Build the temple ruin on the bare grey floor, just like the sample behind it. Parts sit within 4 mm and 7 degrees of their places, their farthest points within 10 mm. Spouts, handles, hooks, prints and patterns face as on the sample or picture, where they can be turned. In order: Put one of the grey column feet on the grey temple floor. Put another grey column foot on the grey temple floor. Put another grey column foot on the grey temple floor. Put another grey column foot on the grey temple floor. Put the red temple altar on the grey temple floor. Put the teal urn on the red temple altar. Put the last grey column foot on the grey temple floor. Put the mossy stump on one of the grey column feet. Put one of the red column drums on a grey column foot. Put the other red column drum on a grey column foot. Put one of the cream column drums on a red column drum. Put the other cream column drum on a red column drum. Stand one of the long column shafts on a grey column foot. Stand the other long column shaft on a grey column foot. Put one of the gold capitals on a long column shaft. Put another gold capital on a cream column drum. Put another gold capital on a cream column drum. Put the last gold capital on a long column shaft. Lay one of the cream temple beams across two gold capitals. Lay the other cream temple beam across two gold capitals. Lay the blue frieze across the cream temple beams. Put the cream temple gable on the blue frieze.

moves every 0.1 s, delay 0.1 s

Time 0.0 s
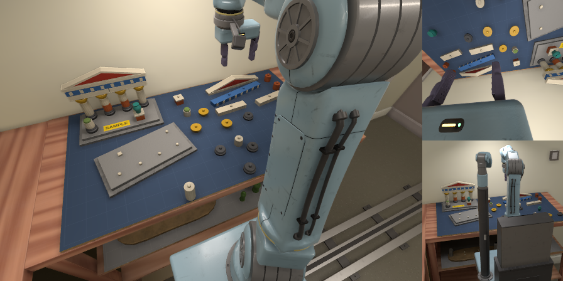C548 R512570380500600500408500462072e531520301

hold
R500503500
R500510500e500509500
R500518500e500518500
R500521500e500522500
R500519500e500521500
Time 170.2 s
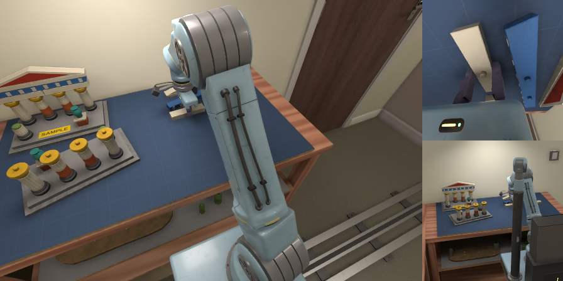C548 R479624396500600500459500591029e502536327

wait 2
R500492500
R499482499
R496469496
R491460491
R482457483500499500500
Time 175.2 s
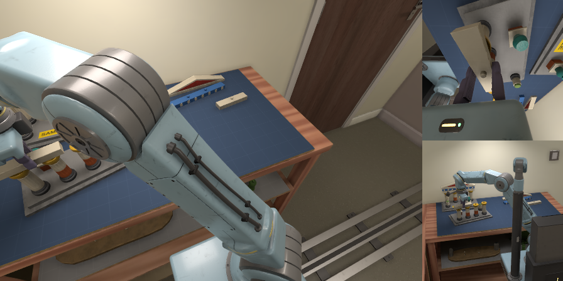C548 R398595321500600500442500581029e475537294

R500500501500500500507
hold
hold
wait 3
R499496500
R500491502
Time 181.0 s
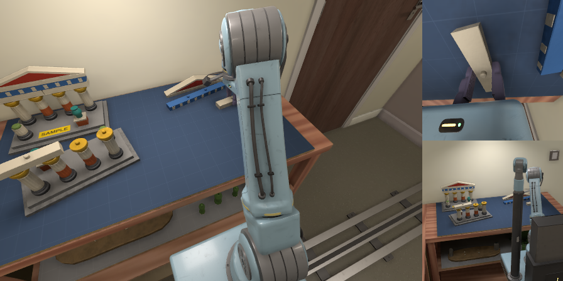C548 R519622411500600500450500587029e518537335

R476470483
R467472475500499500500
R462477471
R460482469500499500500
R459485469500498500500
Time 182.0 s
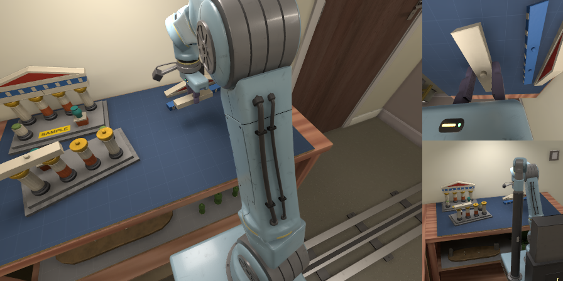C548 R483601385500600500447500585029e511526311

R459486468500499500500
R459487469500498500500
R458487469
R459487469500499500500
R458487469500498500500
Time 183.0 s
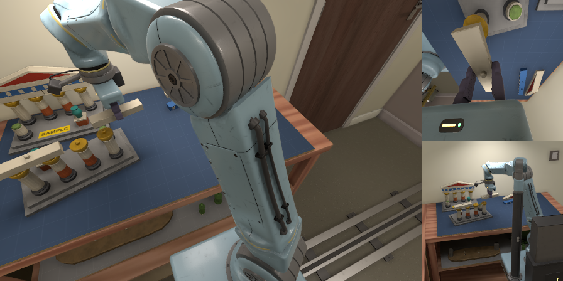C548 R435586348500600500443500582029e498525298

R468505476
R480511485
R492513494
R499509499
hold
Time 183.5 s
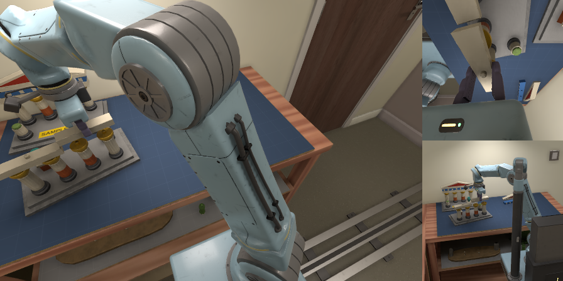C548 R424590340500600500442500582029e493527297

hold
hold
R500503501
R500506501500499500500
R500508500
R500508500
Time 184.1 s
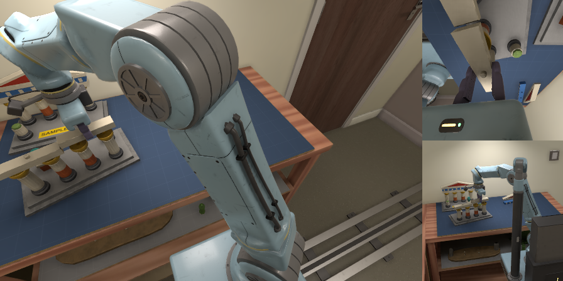C548 R424592340500600500442500581029e493527298

R500506500
R500506500
R500506500
R500508500
R500508500
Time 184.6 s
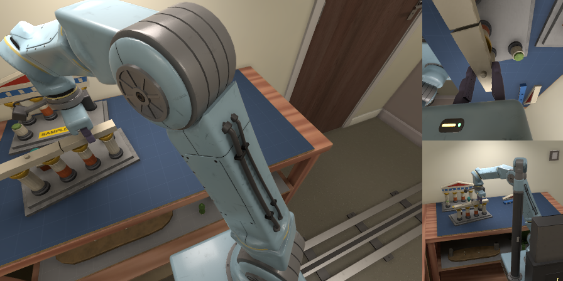C548 R423595340500600500442500581029e492528298

R500508500
R500504500
R500500500
R500499500
hold
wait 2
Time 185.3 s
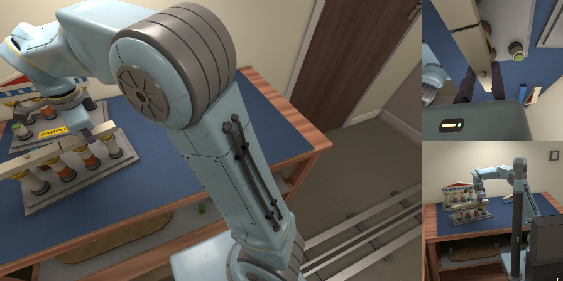C548 R424595340500600500442500581029e492528298

hold
R500498500
hold
hold
R500499501500500500510
R499500501500500500507
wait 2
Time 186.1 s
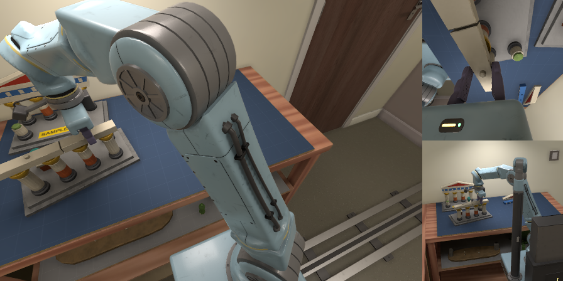C548 R423595340499600500442499581036e492528298

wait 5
R500501500
hold
hold
hold
R500496501
R500491502
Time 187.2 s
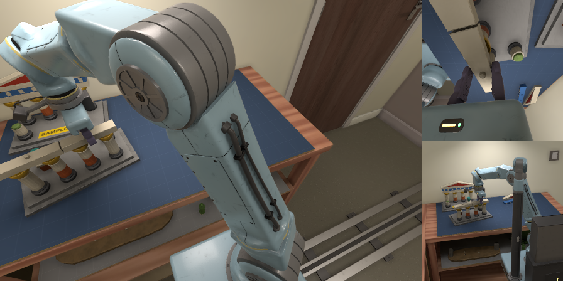C548 R423595340500600500442500581036e492528298

R504482507
R510477514
R520483526
R528494537
R532503541
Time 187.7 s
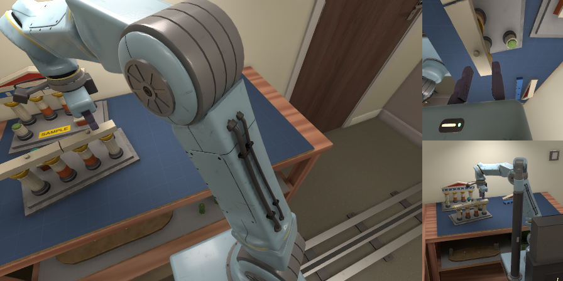C548 R428587347500600500442499581036e495527300

R532508541500501500505
R532511541
R532512543
R531512541
R531513541
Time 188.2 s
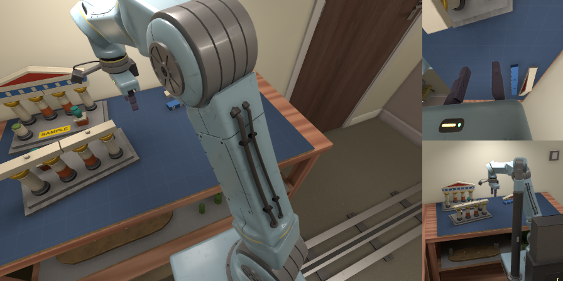C548 R447591371500600500442500582041e499529310

R532513541
R531513541500501499500
R531512541
R532513541
R532513540
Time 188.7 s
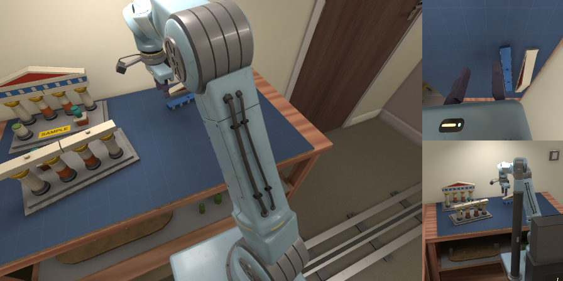C548 R463598392500600500443501582041e501533320

R531514541
R530516540500501500500
R529518538
R526521534
R520523526
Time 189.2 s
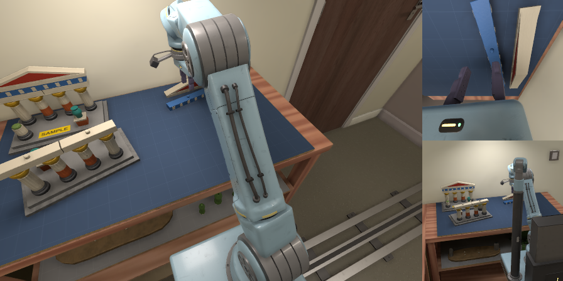C548 R480606413500600499444501583041e503542336

R511521515501500500500
R504516506
R500508501
hold
hold
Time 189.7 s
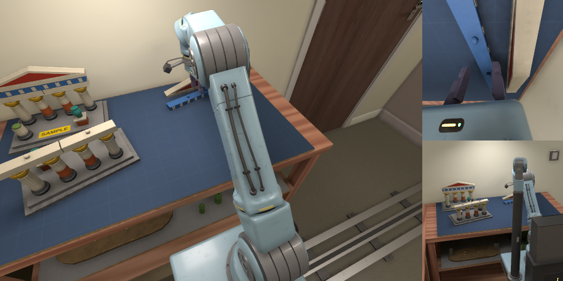C548 R485615421500600500443500582041e505547343

hold
R500508499
R500515499
R499519500
R499518500
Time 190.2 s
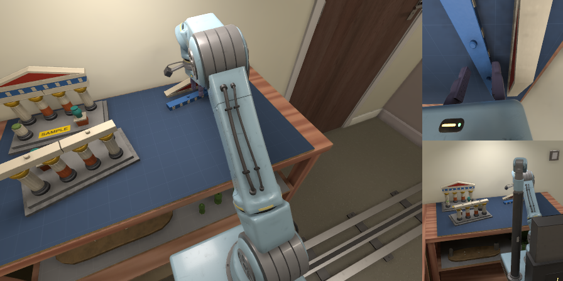C548 R486620421500600500444500583041e504547343

R500512499
R501505499500501500475
R501500499
R501500499500500500500
hold
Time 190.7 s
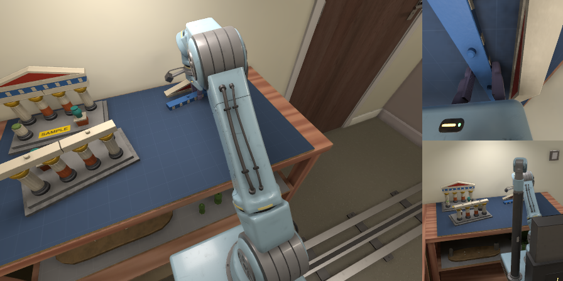C548 R486624420500600500444500583030e504548344

hold
hold
hold
hold
R499492498
R495484494
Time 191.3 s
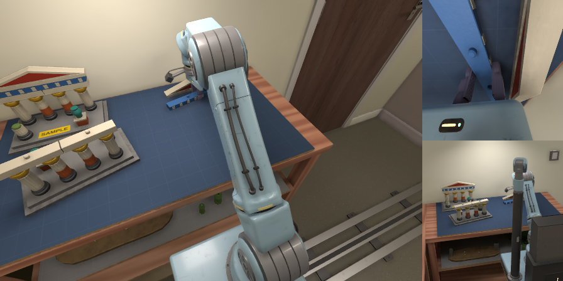C548 R486623420500600500444500583029e504548343

R487476483
R478472473
R472472466
R469475464
R469478463
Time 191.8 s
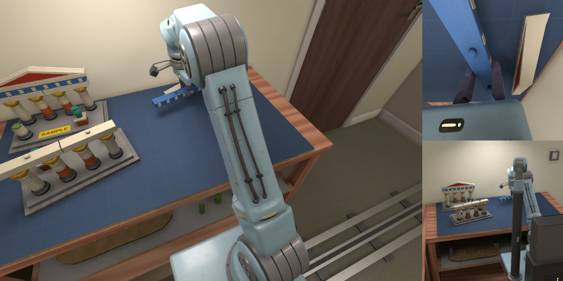C548 R475610407500600500444500583029e502540334

R468479461500499500500
R467479460
R468480461
R468480462
R467479461
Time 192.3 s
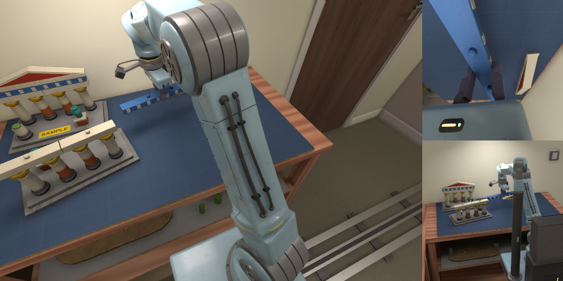C548 R457599386500600501443500582029e499532318

R468480461
R467479460499499500500
R467480461
R467480462
R467480460
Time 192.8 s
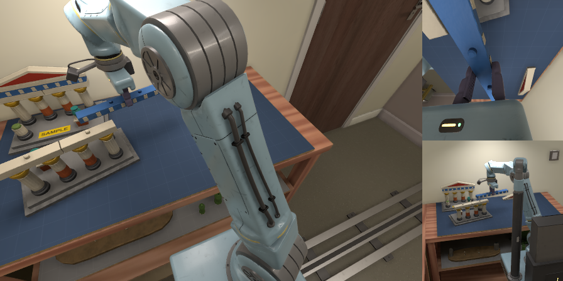C548 R439588365500600500443500582029e496529307

R468480461
R468480461500499500500
R467482461
R466487460
R467495461
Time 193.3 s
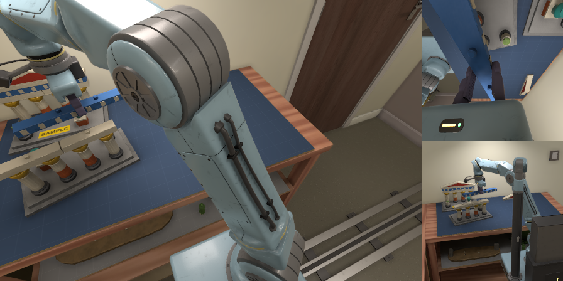C548 R421577344500600500442500582029e491529300

R473509468
R480521476
R489524487
R497518496
R501508500
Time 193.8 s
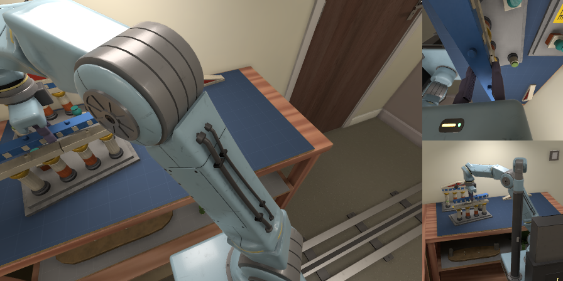C548 R410585331501600500442500582029e484531295

R500502500
R500500500
hold
hold
R500503500
R500507500
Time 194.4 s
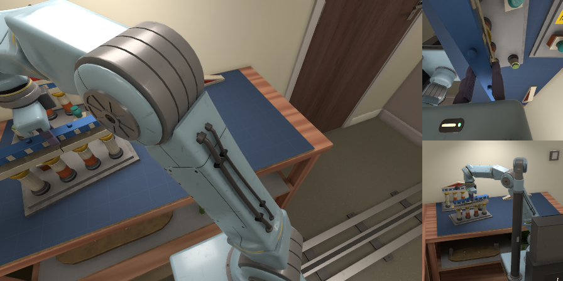C548 R411586331500600500442500582029e484531295

R500508500
R500507500
R500506500
R500506500
R500507501
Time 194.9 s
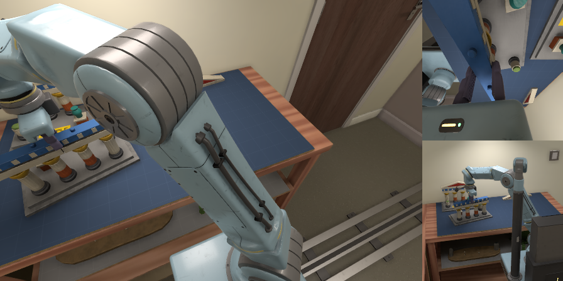C548 R410590331500600500442500582029e484531295

R500508501
R500508501
R500508500
R500504500
R500500500
R500499500
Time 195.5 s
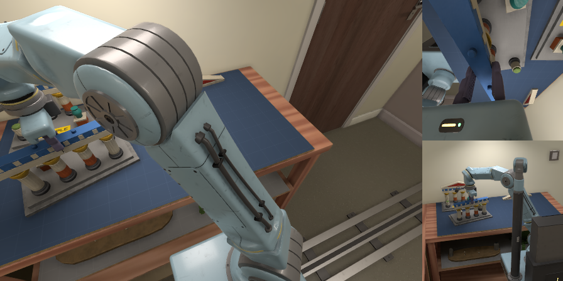C548 R411591331500600500442500582029e484531295

hold
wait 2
R500500501500500500510
R499500501500500500507
hold
hold
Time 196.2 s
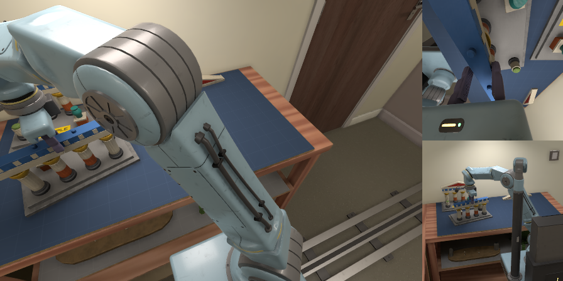C548 R410591331500600500442500582037e484531295

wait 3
R500496501
R500490502
R502479505
R506471511
R516475524
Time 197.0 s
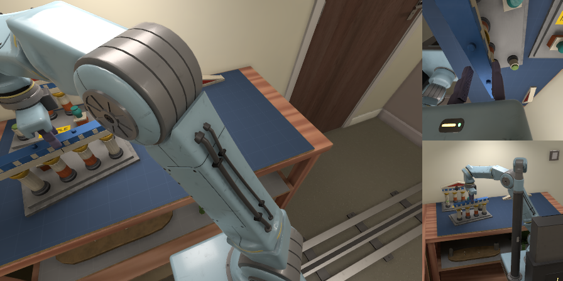C548 R411584332500600500442500582037e485531296

R526485538500501500500
R530497544500502500500
R531505545500502500505
R530511545500502500500
R530512544500502500500
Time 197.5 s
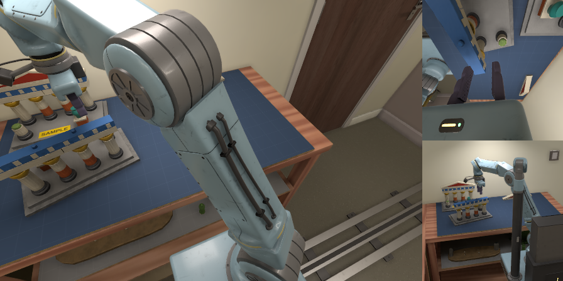C548 R424580351500600500444500583037e489530302

R530513544500502500500
R529513544
R529513545500502500500e507506524
R530513545e507508525
R530513545501502500500
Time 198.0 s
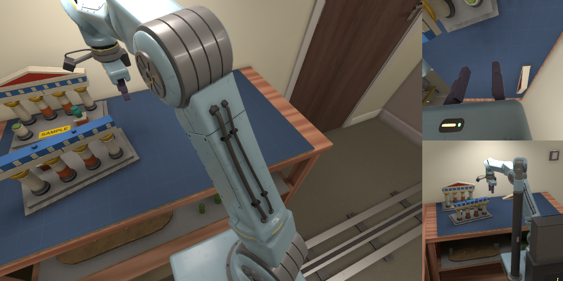C548 R440587375500600500447500585042e493532313

R529513543501502500500
R530513544500502500500
R530513545500502500500
R530513545500502500500
R530513544500502500500
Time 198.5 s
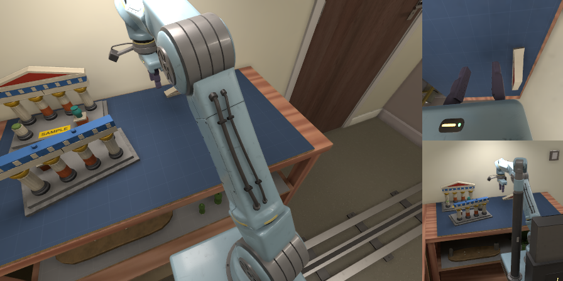C548 R456594399500600500450500586042e496539327

R530513545
R530514545501502500500
R530515544
R529515543500502500500
R526516539
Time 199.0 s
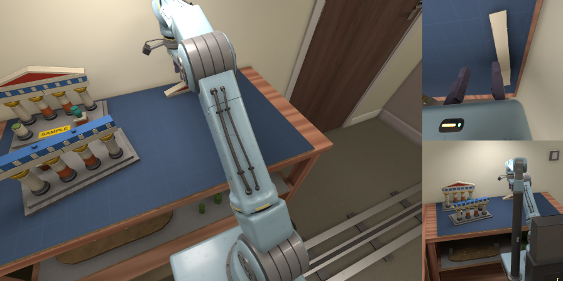C548 R475602426500600500453500588042e500556350

R523518534
R515516523
R507514512
R502507503
R501502501
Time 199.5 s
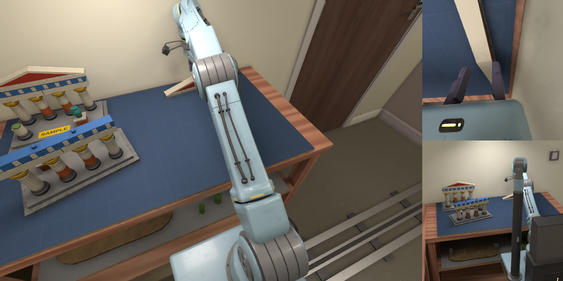C548 R483610438500600499454500589042e504568360

hold
hold
R500508499500501500500
R500516499
R499522500500501500500
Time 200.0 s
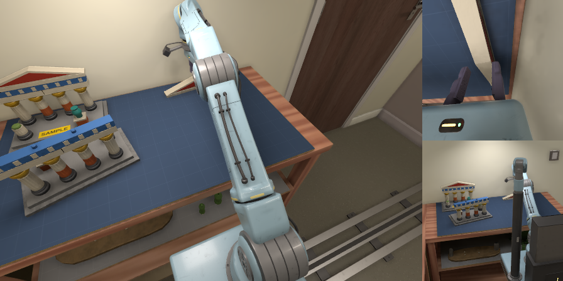C548 R483612438500600500454500589042e504568360

R499523500
R500516499
R500506499500500500475
R500501499
R501501499
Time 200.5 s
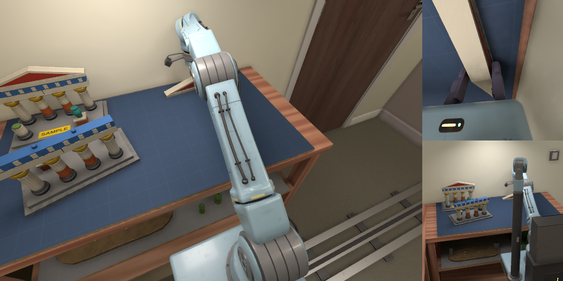C548 R483620438500600500455500589038e503567359

R501500499
hold
hold
R499492498
R496484494
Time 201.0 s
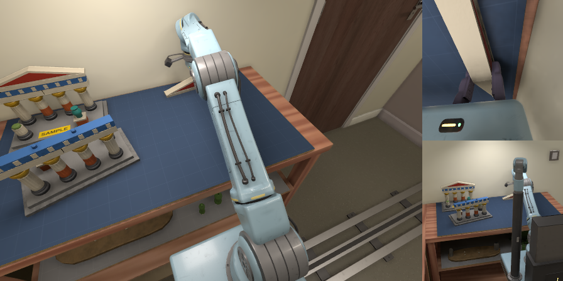C548 R484621438500600500455500589029e503566359

R488476482
R480473471500499500500
R475472463
R473476460500499500500
R472479458500498500500
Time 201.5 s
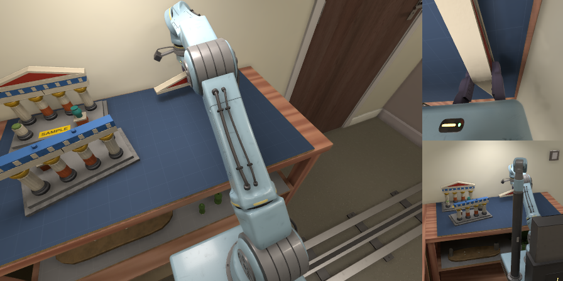C548 R476609427500600500454500589029e500554348

R472480458
R472481458499498500500
R472481458
R472481458500498500500
R472481458500498500500
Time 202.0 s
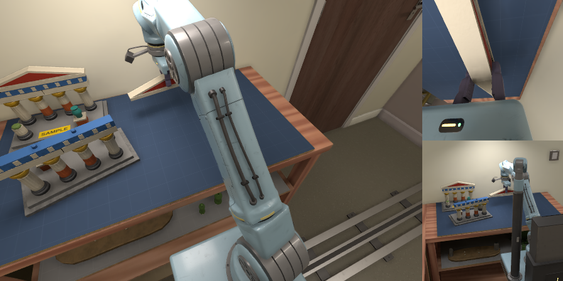C548 R460598404500600500451500587029e496540330

R472481458499498499500
R472482458499498499500
R471482457500498500500
R472481458
R471480457500498500500
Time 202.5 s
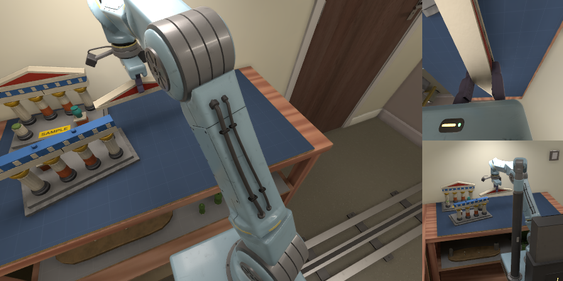C548 R443587378500600500448500585029e494532313

R471481458499498500500
R471481458499498500500
R472482458500498500500
R472482458500498500500
R471483457
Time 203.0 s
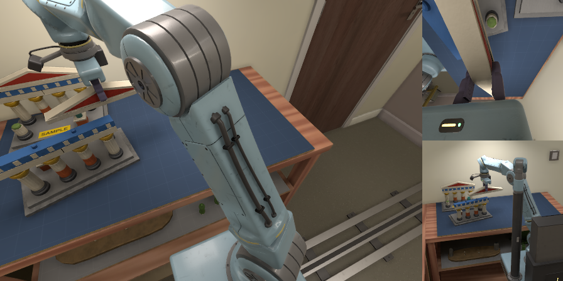C548 R427577355500600500445500584029e490530303

R470485457500498500500
R471490457
R474501462
R480512471500499501500
R488517483
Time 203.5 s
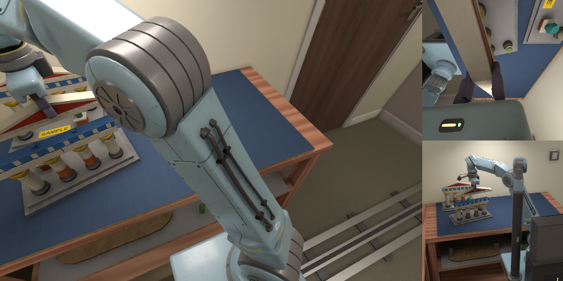C548 R414572335500600500444500583029e485531297

R497515494
R500509500
hold
hold
hold
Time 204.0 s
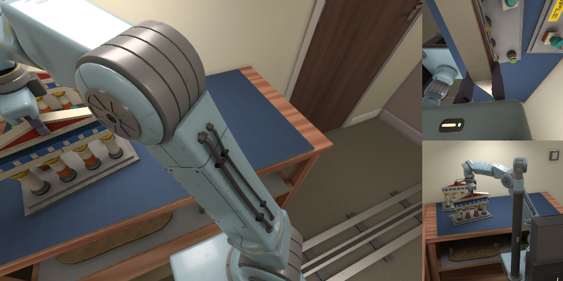C548 R410578331499600500443499582029e485531295

R500503500
R500507500e501500504
R500508500
R501507500
R500506499
R500505500
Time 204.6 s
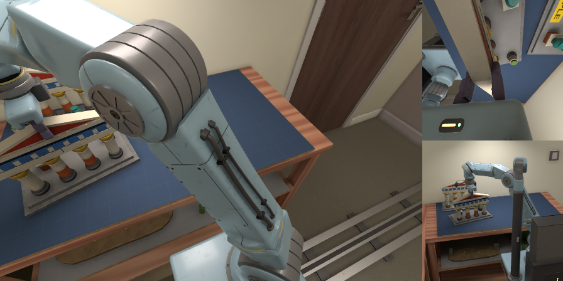C548 R410581331499600500443499582029e485531296

R500507500
R500509500
R500510500499500499500
R500509500
R500505500
